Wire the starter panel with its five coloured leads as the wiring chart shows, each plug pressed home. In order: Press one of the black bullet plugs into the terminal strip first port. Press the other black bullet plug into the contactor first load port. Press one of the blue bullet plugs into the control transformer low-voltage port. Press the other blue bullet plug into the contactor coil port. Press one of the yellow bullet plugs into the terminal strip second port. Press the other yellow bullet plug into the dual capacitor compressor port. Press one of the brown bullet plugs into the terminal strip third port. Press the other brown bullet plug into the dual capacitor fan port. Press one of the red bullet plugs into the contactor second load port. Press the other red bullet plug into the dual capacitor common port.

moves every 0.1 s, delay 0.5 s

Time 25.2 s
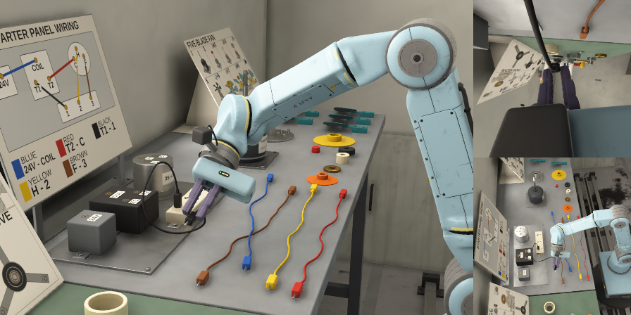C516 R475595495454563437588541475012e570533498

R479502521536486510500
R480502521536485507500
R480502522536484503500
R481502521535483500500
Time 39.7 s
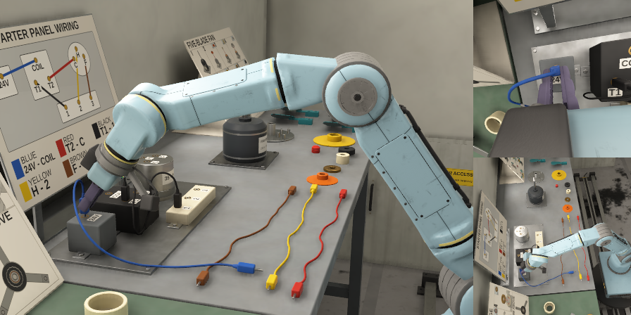C516 R432600505444582514524500597012e541546490

R500508500
R500506500500500499500
R500503500
R500501500500500500500
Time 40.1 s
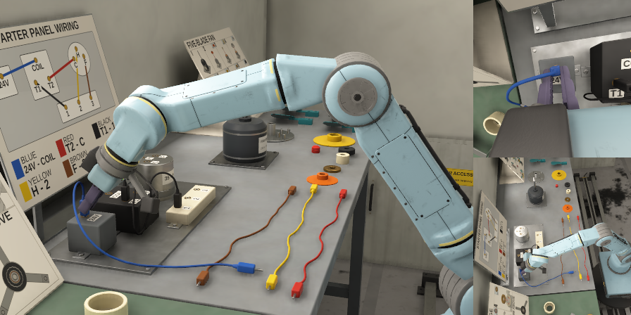C516 R432601505444582514524500597012e541546490

R500499500
hold
hold
R500499500500500501510
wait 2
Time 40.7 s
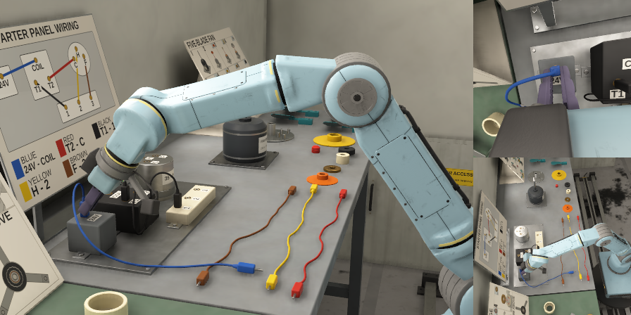C516 R432601505444582514524500597012e541546490

hold
R501498501
R502493500
R503484499
R506473498
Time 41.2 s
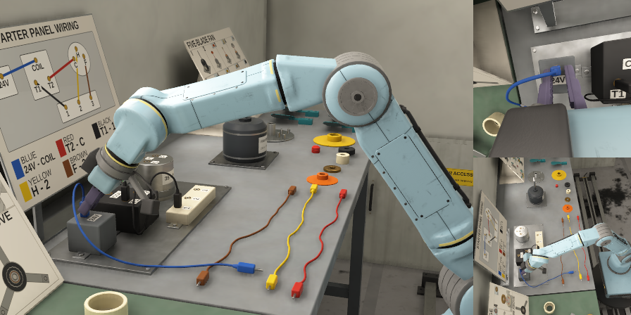C516 R432601505443581514524500597022e541546490

R507466497500500499500
R507461497
R509462497499500497500
R514470495498500492500
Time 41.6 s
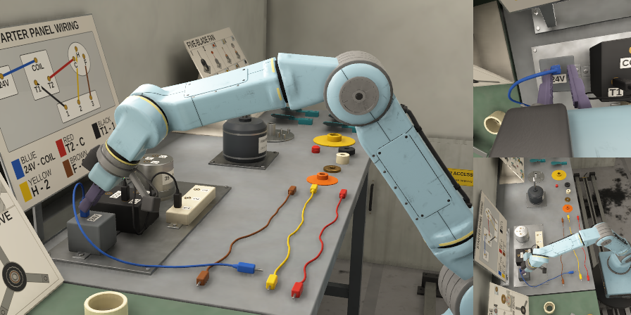C516 R433598505443581514524500597022e543545490

R520480493497500486500
R527491490496500480500
R534498488495499476500
R538508486494499472500
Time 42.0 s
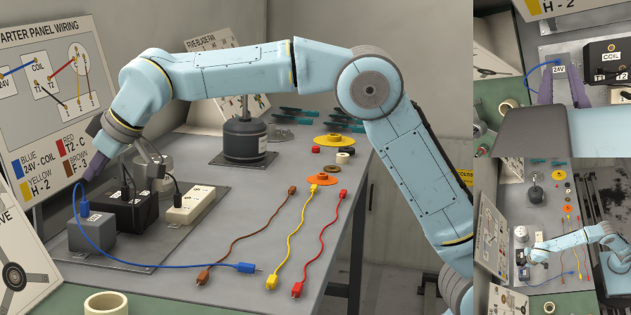C516 R437582504445582513524500597022e546543490

R542514485493499470500
R547522483492499466500
R554527482491499463500
R553532482492499463500
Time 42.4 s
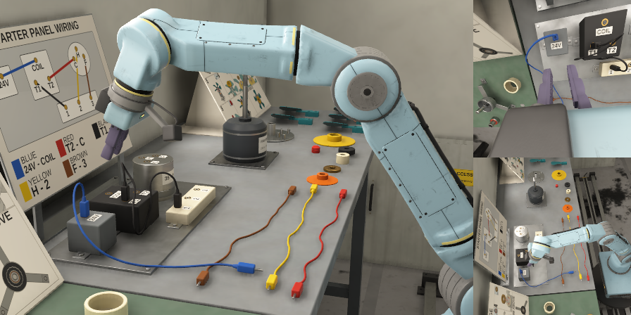C516 R448576500469595508523499597022e544544489

R551534482492499463500
R544536484493499467500
R536536488494499473500
R527531492496499481500
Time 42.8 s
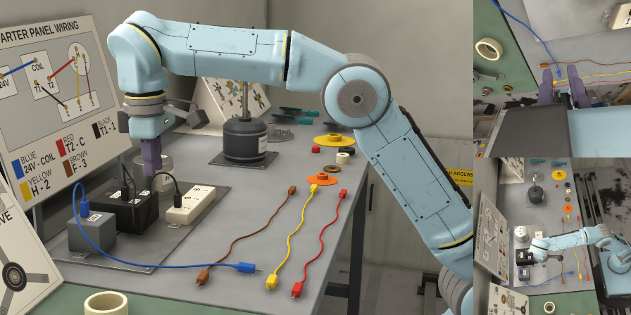C516 R468584493517598496522500598022e540546489

R518527495497500487500
R510521497498500493500
R503514498
R501507500
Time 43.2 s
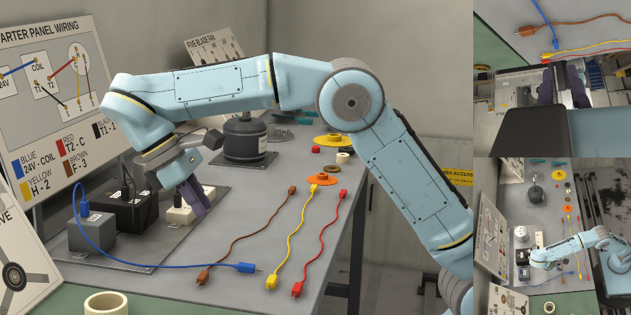C516 R487599486560579487521500598022e538548489

R500503501
hold
hold
hold
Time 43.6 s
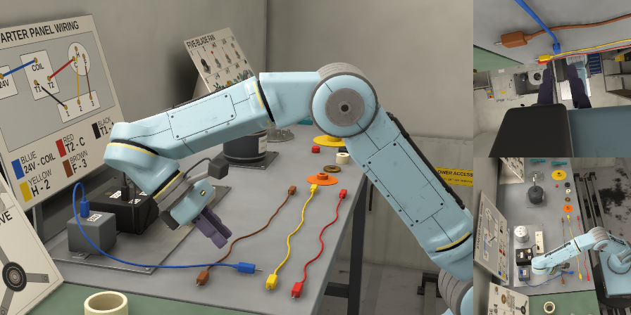C516 R492608484569571485521501598022e536550488

hold
R504502499
R510505498501500499500
R516509498
R519513497
R515514497
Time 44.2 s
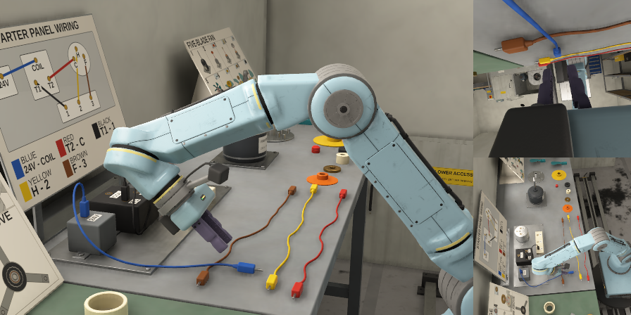C516 R492609484569571485521501598022e536550488

R508514499
R503511500
R501507500500499500500
hold
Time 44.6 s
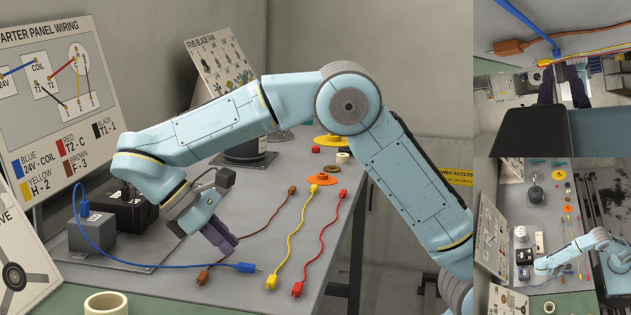C516 R497612484570570485521500598022e539547487

R500501500500500500478
hold
hold
hold
